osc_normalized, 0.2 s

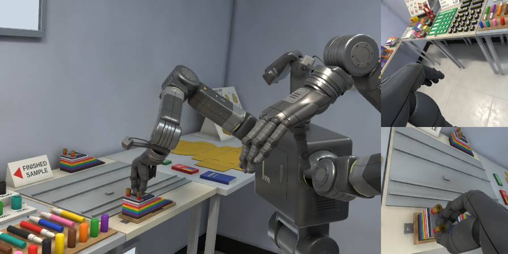R 474 -102 93, 0 -1 -100, 18 -98 1, 7, tips 16 35 124, 24 57 125, 7 58 125, -10 43 56, -22 42 51. L 382 495 353, 0 0 -100, -100 0 0, 96, tips 15 12 123, 21 -106 124, 4 -106 125, -13 -107 122, -28 -104 102. Base. Camera 788 1195 556, -32 -93 -19, -95 31 10

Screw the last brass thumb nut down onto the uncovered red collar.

[0.000, 0.000, 0.000, 0.000, -0.001, -0.008, 0.78, -0.003, -0.038, 0.008, 0.004, 0.028, 0.005, 0.001, 0.031, 0.008, 0.000, 0.000, 0.000, 0.000, 0.000, 0.000, -0.002, 0.000, 0.001, 0.000, 0.000, 0.000, -1.00, 0.000, 0.000, 0.000, 0.000, 0.000, 0.000, 0.000, 0.000, 0.000, 0.000, 0.000, 0.000, 0.000, 0.000, 0.000, 0.000, 0.000, 0.000]
